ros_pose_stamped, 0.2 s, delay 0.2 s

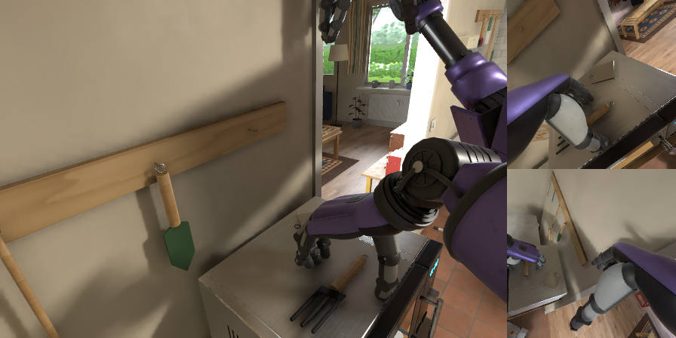R 509 -241 504, 0 0 -100, 100 0 0, 168, tips 26 -19 216, 37 182 218, 7 183 219, -22 184 213, -49 181 180. L 630 74 26, 0 -1 -100, -63 78 0, 124, tips 26 -7 217, 37 -157 220, 7 -158 219, -22 -158 213, -48 -160 190. Camera 792 539 501, 5 -91 -42, -100 -2 -9
right_pose: {position: {x: 0.5090, y: -0.2411, z: 0.5038}, orientation: {x: 0.708, y: 0.706, z: -0.001, w: 0.001}}
right_gripper: {position: 0.1680}
right_thumb: {thumb_x: 0.0262, thumb_y: -0.0185, thumb_z: 0.2162}
right_index: {index_x: 0.0369, index_y: 0.1823, index_z: 0.2183}
right_middle: {middle_x: 0.0069, middle_y: 0.1831, middle_z: 0.2193}
right_ring: {ring_x: -0.0219, ring_y: 0.1838, ring_z: 0.2128}
right_little: {little_x: -0.0491, little_y: 0.1807, little_z: 0.1800}
left_pose: {position: {x: 0.6298, y: 0.0739, z: 0.0263}, orientation: {x: 0.334, y: -0.942, z: 0.002, w: 0.002}}
left_gripper: {position: 0.1242}
left_thumb: {thumb_x: 0.0259, thumb_y: -0.0070, thumb_z: 0.2174}
left_index: {index_x: 0.0367, index_y: -0.1569, index_z: 0.2195}
left_middle: {middle_x: 0.0067, middle_y: -0.1578, middle_z: 0.2193}
left_ring: {ring_x: -0.0217, ring_y: -0.1578, ring_z: 0.2127}
left_little: {little_x: -0.0478, little_y: -0.1601, little_z: 0.1897}

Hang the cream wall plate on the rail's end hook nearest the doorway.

right_pose: {position: {x: 0.5090, y: -0.2411, z: 0.5038}, orientation: {x: 0.708, y: 0.706, z: 0.000, w: 0.001}}
left_pose: {position: {x: 0.6300, y: 0.0739, z: 0.0416}, orientation: {x: 0.334, y: -0.942, z: 0.002, w: 0.002}}
left_gripper: {position: 0.1243}
left_thumb: {thumb_x: 0.0261, thumb_y: -0.0060, thumb_z: 0.2180}
left_index: {index_x: 0.0367, index_y: -0.1575, index_z: 0.2197}
left_middle: {middle_x: 0.0067, middle_y: -0.1570, middle_z: 0.2191}
left_ring: {ring_x: -0.0217, ring_y: -0.1580, ring_z: 0.2127}
left_little: {little_x: -0.0480, little_y: -0.1616, little_z: 0.1894}
